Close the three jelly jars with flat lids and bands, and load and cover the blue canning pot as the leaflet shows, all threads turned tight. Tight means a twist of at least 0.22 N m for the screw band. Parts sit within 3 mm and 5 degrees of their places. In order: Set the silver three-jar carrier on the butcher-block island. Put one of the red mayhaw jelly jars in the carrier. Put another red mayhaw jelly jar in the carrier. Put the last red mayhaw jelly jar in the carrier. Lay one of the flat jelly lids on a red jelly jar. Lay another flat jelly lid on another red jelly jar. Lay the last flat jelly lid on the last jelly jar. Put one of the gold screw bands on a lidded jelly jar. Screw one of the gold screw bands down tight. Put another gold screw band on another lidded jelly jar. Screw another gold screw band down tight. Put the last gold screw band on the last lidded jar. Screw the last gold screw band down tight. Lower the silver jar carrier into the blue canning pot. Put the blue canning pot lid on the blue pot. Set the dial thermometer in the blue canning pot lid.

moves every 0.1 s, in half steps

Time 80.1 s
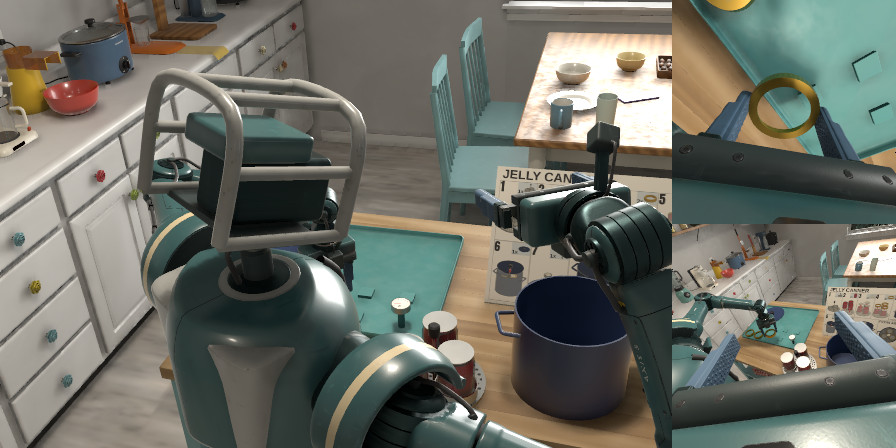C530 R547605444481524595598499520110e574660365 L480730568500600499589501546073e409654561

L583456440500488500500
L582460442500488500500
L585464439498488500500
L585466439498488500500
L585468439500488500500
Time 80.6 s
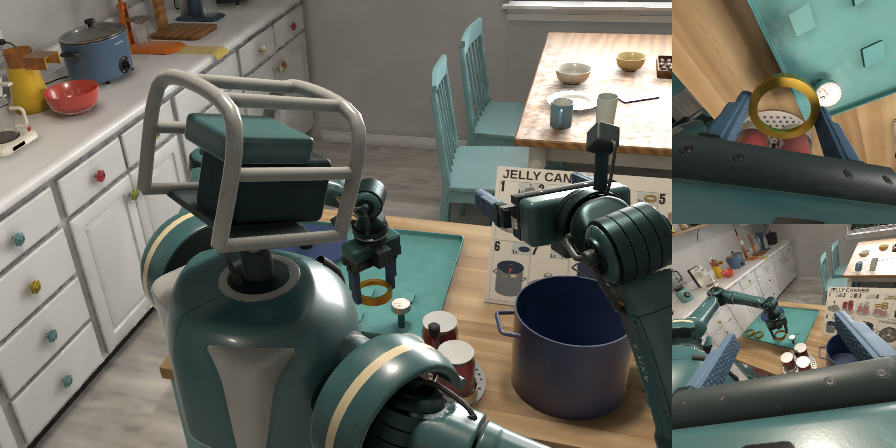C530 R547605444481524595598499520110e574660365 L503719552499600499583501556073e430650565

L587470439500488500500e597484495
L587472441500488498500e595480488
L582474442500488498500
L576478445500490500500
L561486456498492500500
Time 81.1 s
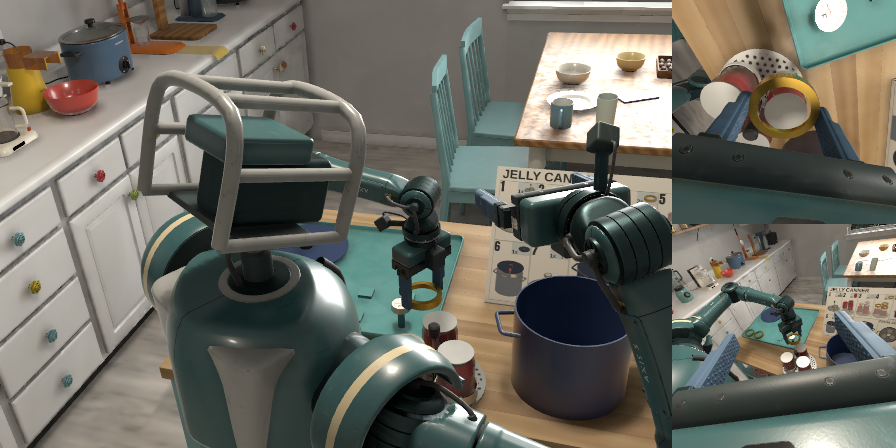C530 R547605444481525595598499520110e575660365 L525712536499600500576501565073e456647562

L541496470500494498500
L522500484
hold
hold
hold
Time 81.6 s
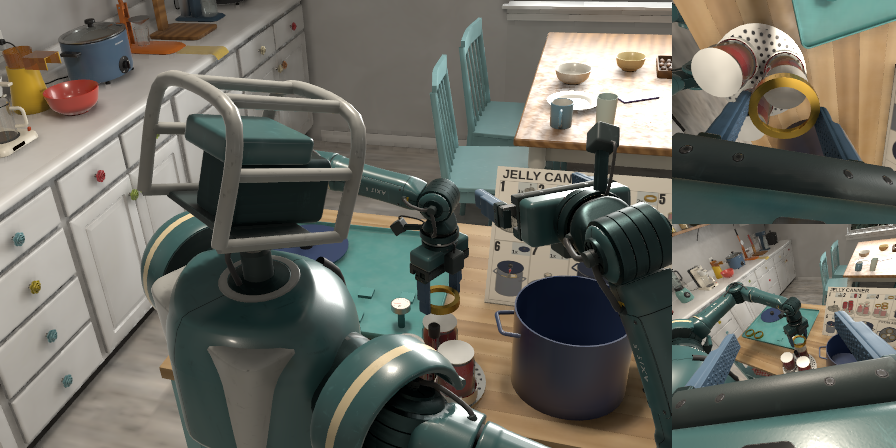C530 R547605444481524595598499520110e575660365 L531712532500600500574500567073e462647560

L500514502
L499530504
L499538504
L500540502
L500536500
